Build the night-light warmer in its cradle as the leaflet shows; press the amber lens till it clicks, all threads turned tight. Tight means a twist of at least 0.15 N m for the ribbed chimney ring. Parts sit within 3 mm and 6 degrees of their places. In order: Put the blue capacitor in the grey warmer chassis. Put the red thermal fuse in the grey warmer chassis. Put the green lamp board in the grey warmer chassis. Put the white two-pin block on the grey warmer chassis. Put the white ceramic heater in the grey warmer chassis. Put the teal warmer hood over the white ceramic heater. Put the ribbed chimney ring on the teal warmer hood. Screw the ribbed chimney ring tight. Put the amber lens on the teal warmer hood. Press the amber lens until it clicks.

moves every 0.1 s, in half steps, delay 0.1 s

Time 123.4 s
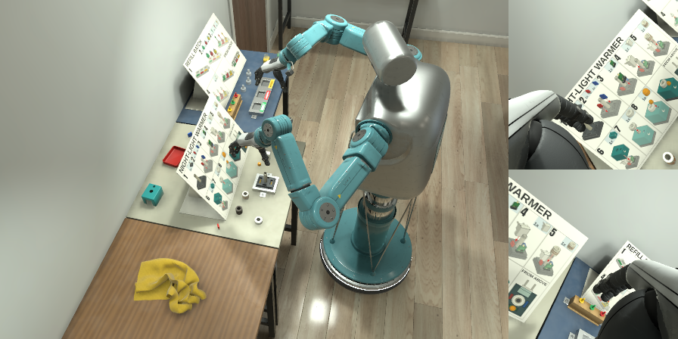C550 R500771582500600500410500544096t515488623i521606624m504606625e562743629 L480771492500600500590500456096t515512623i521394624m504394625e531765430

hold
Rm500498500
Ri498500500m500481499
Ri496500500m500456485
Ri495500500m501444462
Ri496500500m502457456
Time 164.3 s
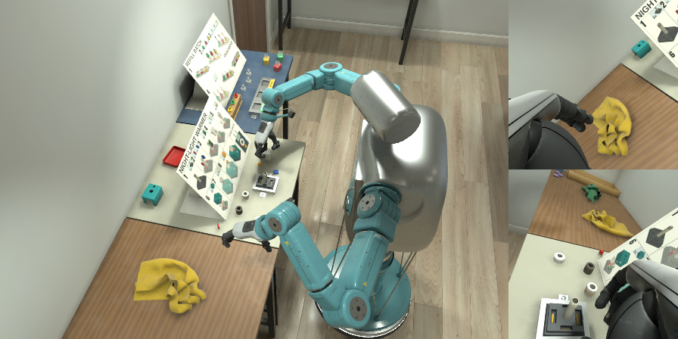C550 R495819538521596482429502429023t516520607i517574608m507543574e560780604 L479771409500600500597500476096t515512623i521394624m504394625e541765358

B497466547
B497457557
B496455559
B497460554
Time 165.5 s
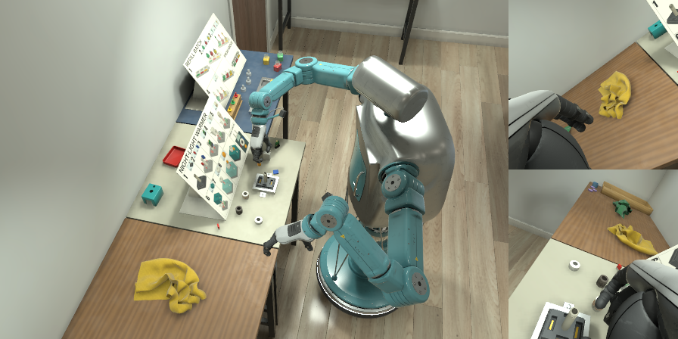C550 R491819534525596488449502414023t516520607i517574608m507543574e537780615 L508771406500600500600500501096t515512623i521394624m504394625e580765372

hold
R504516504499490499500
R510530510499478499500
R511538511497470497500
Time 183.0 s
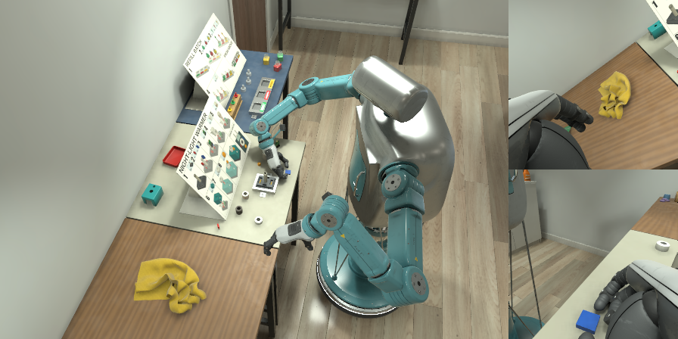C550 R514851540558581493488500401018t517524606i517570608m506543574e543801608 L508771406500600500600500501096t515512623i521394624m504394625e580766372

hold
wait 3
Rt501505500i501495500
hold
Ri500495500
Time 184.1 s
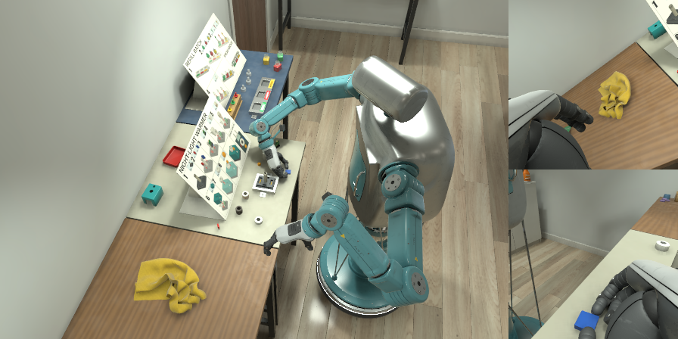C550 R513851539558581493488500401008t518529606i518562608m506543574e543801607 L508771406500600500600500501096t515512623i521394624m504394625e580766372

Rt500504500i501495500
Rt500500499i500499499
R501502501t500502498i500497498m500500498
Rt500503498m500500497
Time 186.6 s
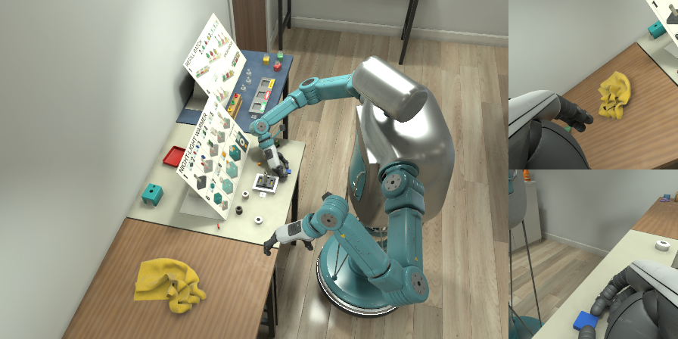C550 R514851540558581493488500401007t518531607i518561608m506545565e543801607 L508771406500600500600500501096t515512623i521394624m504394625e580766372

R503478500502498521500
R504486501503498531500
R504492501502498535500
R504494499500496537500
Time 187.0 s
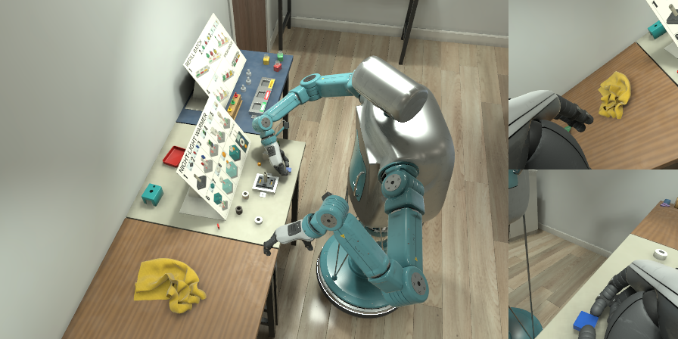C550 R514848540546589495489500401007t518531607i518561608m506545565e545799612 L508771406500600500600500501096t515512623i521394624m504394625e580766372

R503496500502496538500
R503496503502496538500
R503498503502496535500
R503498503502496535500
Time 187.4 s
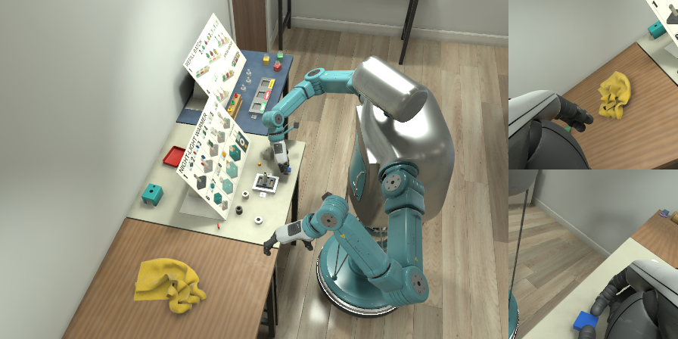C550 R513847540520598498492499400007t518531607i518561608m506545565e550797618 L508771406500600500600500501096t515512623i521394624m504394625e580766372

R501498501500496537500
R503498500500496537500
R503496500500496537500
R503496500500496537500
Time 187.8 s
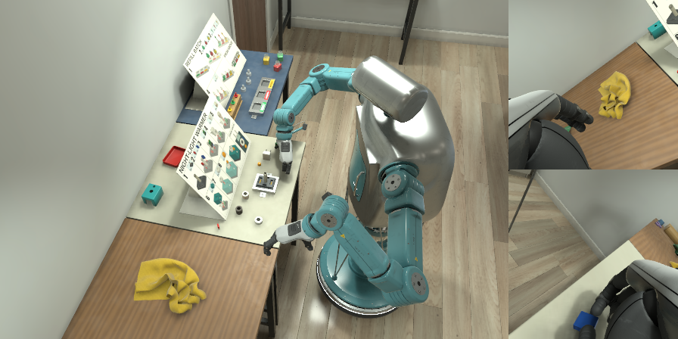C550 R513847540497600499495499400007t518531607i518561608m506545565e555796623 L508771406500600500600500501096t515512623i521394624m504394625e580766372

R503496500500496537500
R503498500500496537500
R501496499500496537500
R501496499500496537500
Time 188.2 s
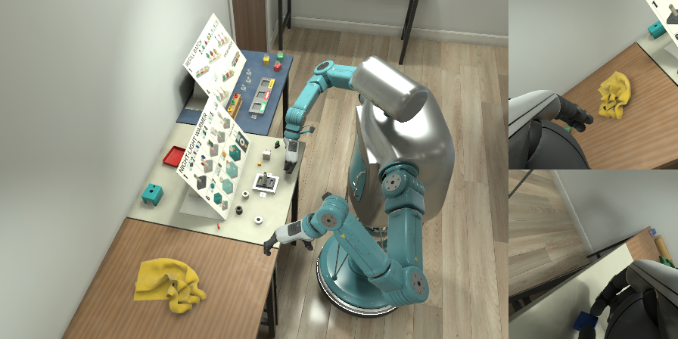C550 R512846540471596499498498400007t518531607i518561608m506545565e561796627 L508771406500600500600500501096t515512623i521394624m504394625e580766372

R501496499499496538500
R503496500499496538500
R501496499500496537500
R501496499500496537500
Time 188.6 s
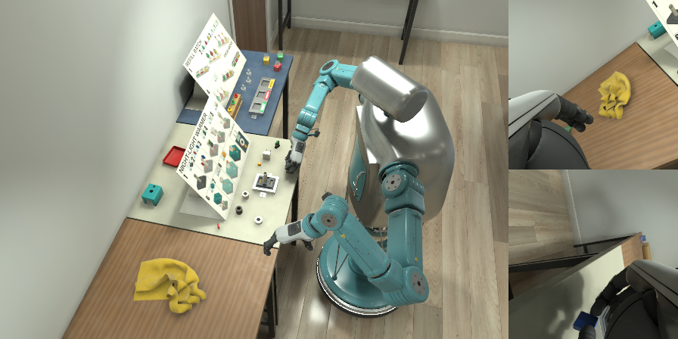C550 R512845540446584498502498400007t518531607i518561608m506545565e568797629 L508771406500600500600500501096t515512623i521394624m504394625e580766372

R501496499499496538500t499502498
R501498499500496537500e534514502
R500506500502496527500
R499512499502498516500
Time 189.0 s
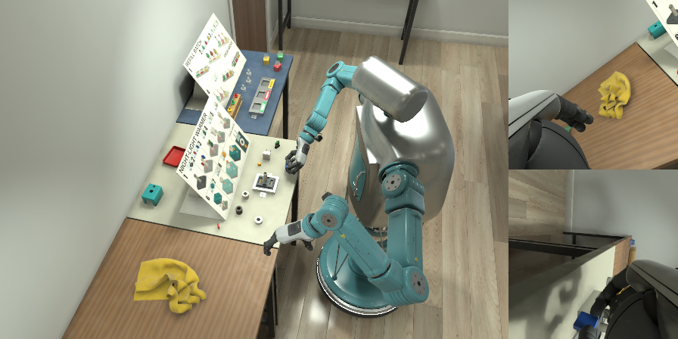C550 R511843540426567496505499400007t518531607i518561608m506545565e575800630 L508771406500600500600500501096t515512623i521394624m504394625e580766372

R499514499
R501512499500500503500
R500508500
hold
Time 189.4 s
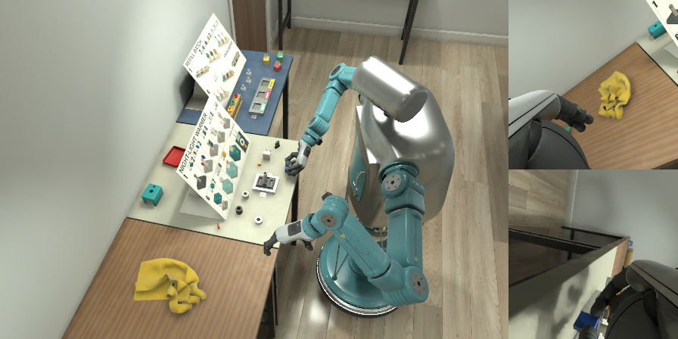C550 R511845539419559495506500400007t518531607i518561608m506545565e578802629 L508771406500600500600500501096t515512623i521394624m504394625e580766373

hold
hold
R501500501501500501500
R503502500503498506500
R501504499503498506500
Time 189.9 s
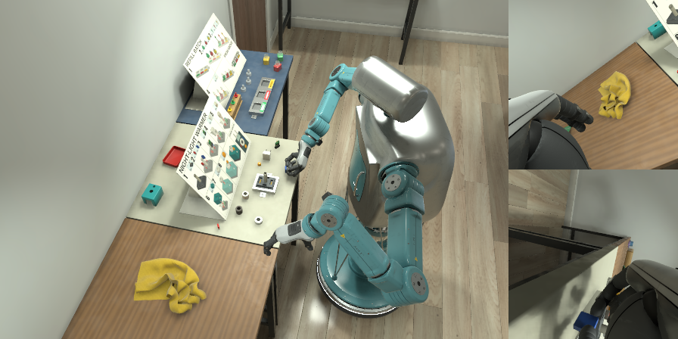C550 R511846539419558495507501400007t518531607i518561608m506545565e578803629 L508771406500600500600500501096t515512623i521394624m504394625e580766373

R500504500
R500504500
R500506500
R500506500
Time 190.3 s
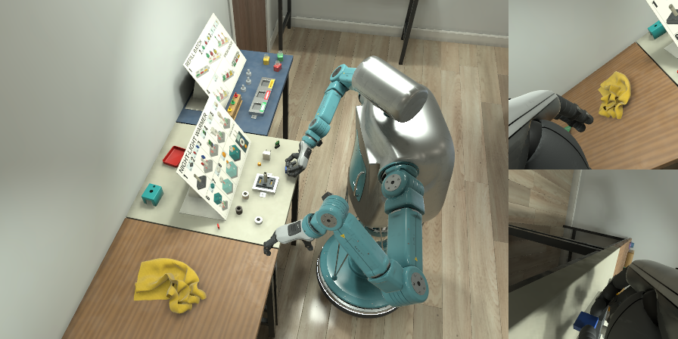C550 R511846539418557495507502400007t518531607i518561608m506545565e579803629 L508771406500600500600500501096t515512623i521394624m504394625e580766373

hold
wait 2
Rt499501499i500497498
Rt500500501i500499500
Rt500499500i500501500
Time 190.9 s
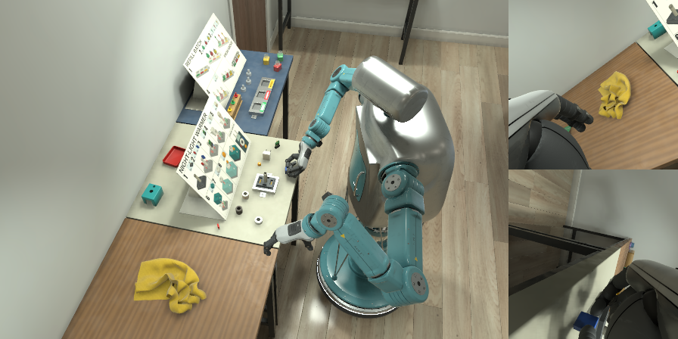C550 R511847539418557495507502400007t518531607i518561608m506545565e579804628 L508771406500600500600500501096t515512623i521394624m504394625e580766373

Rt500498500i500502500
Rt500497499i500503500
Rt499493501i499508500m500499504
Rt499493500i499509500m500500506
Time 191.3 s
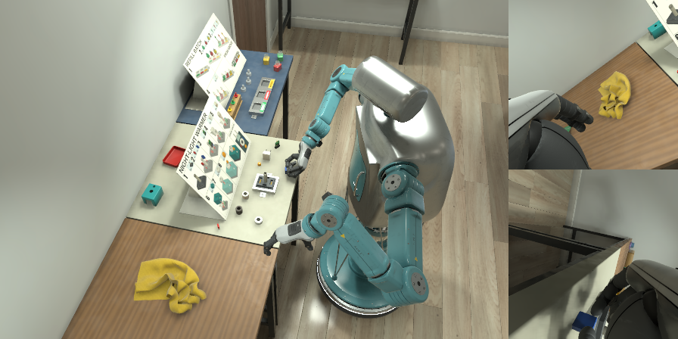C550 R511847539418557495507502400009t518529607i518563608m506545565e579804628 L508771406500600500600500501096t515512623i521394624m504394625e580766373

Ri499507499m500500506
Rm500500505
Rm500499504
hold
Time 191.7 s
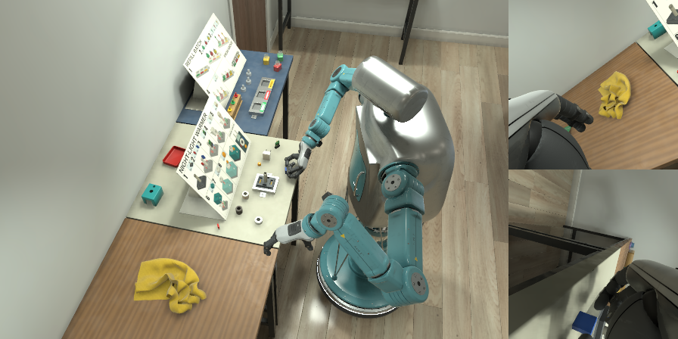C550 R511847539418557495507502400020t517522607i517571608m506544571e579803628 L508771406500600500600500501096t515512623i521394624m504394625e580766373

hold
R506494500
R510484501
R518470501
R524460501
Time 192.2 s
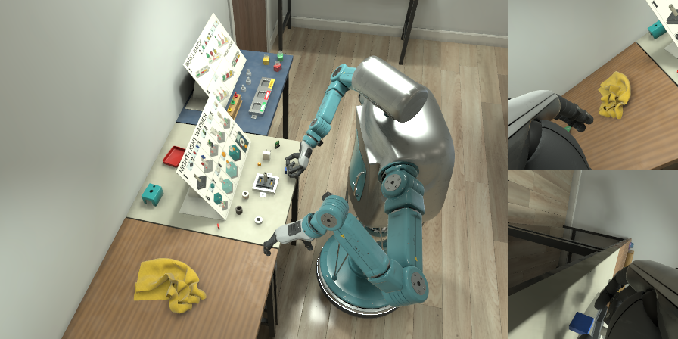C550 R512846539418557495507502400020t517522607i517572607m506543574e579803629 L508771406500600500600500501096t515512623i521394624m504394625e580766373

R530452501
R523462503
R510482501
hold
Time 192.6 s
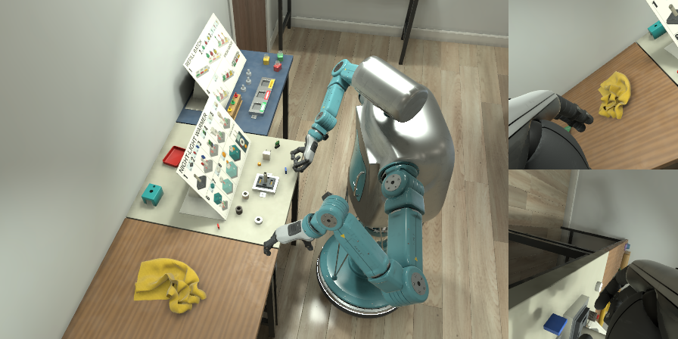C550 R517837540418557495507502400020t517522607i517572607m506543574e581799632 L508771406500600500600500501096t515512623i521394624m504394625e580766373

R500500500
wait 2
Rt500500501i500501502
Rt501495508i499508510
Rt502483516i498520517
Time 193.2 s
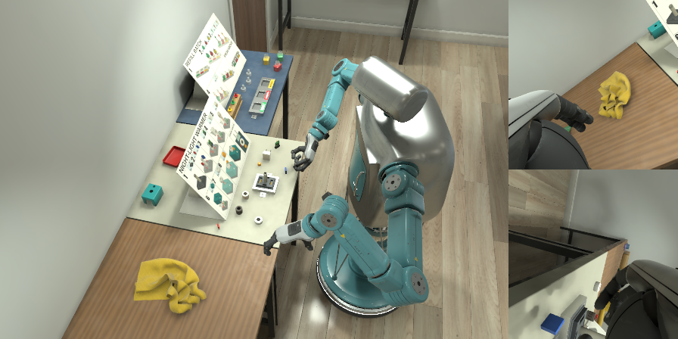C550 R518837540418557495507502400020t517522607i517572608m506543574e581798632 L508771406500600500600500501096t515512623i521394624m504394625e580766373

Rt500473516i499527514
Rt499472509i500522507
hold
Rt498492499i500506499
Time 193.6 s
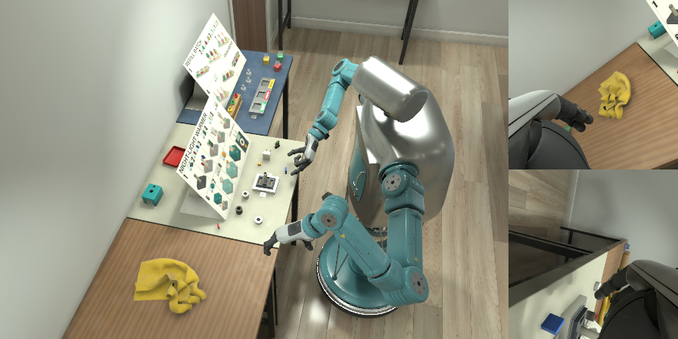C550 R518837540418557495507502400059t518497625i515600625m506543574e581798632 L508771406500600500600500501096t515512623i521394624m504394625e580766373

Rt498496499
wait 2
R484496499499500501500
R469494497496498501500
R452492501494498500500
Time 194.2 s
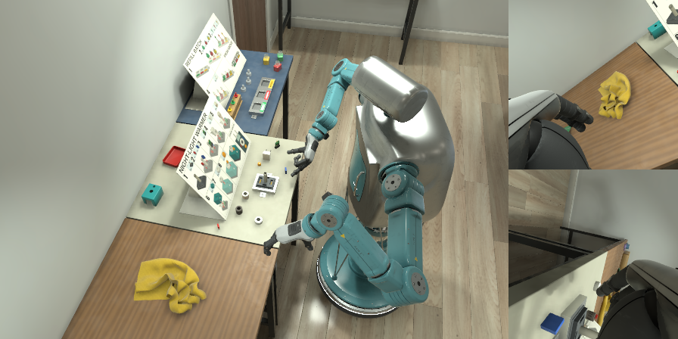C550 R517836540418556495507502400072t515488623i515606624m506543574e580798632 L508771406500600500600500501096t515512623i521394624m504394625e580766373

R439488505493498501500
R429482515492496500500
R428478522492496500500
R438478526493496501500
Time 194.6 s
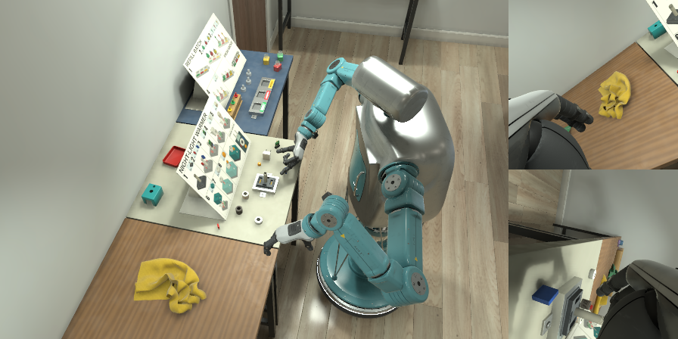C550 R507834540417556492509498400072t515487623i515606624m506543574e574796632 L508771406500600500600500501096t515512623i521394624m504394625e580766373

R456482525493498501500
R476490516
R492496506
hold
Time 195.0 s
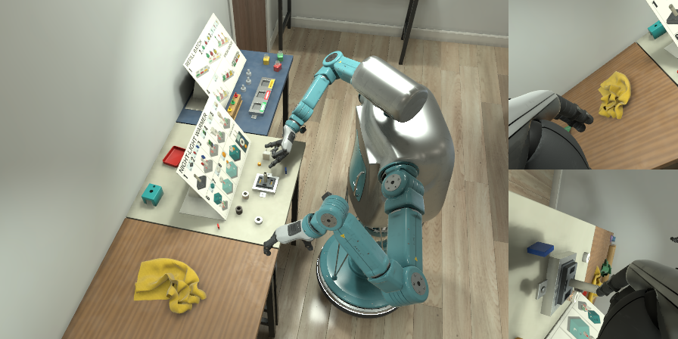C550 R495830545417555487511493401072t515487623i515606624m506543574e570789634 L508771406500600500600500501096t515512623i521394624m504394625e580766373

hold
R500496500 L500496500
R500484500e503484500 L503484500e503484500
R500468500e504466499 L503468500e506468500
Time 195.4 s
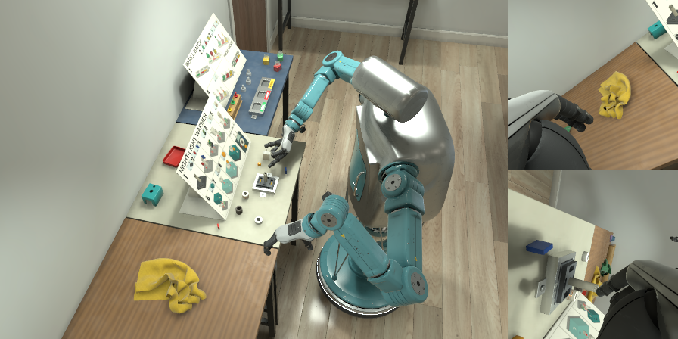C550 R495829545417555487511493401072t515487623i515606624m506543574e570789634 L508770406500600500600500501096t515512623i521394624m504394625e579766373

R503454500e504452499 L503452500e500458503
R503446500e503448500 L500444500e489462506
R500444500500500500500e503448500 L497444500e486462506
R500450500e501450499 L499450501e492462506
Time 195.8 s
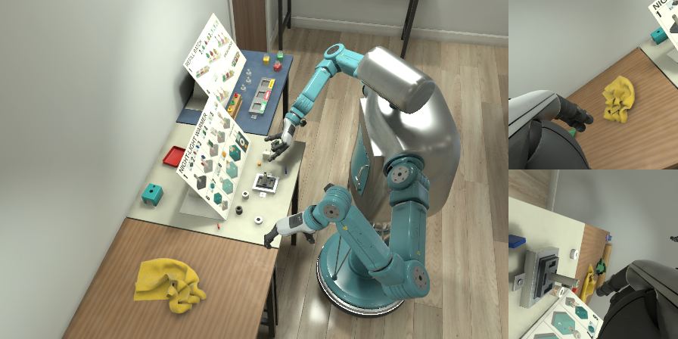C550 R495819545417555487511493401072t515487623i515606624m506543574e570780633 L508760406500600500600500501096t515512623i521394624m504394625e579759373

R500456500e501452499 L500456500e497462503
R500458500e501456499 L500458500e500462503
R500462500e503458497 L499462501e500464503
R499462499e503458497 L497462500e503462503
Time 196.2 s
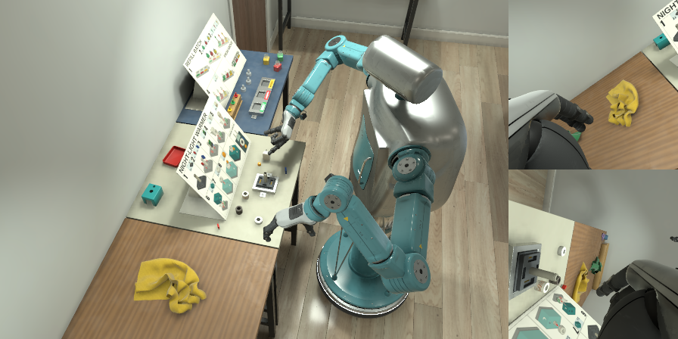C550 R495810545417555487511493401072t515487623i515606624m506543574e571770633 L508750406500600500600500501096t515512623i521394624m504394625e577750374

R500468500e501458496 L499468499e508460500
R500480500e501470496 L500480500e510470498
hold
hold
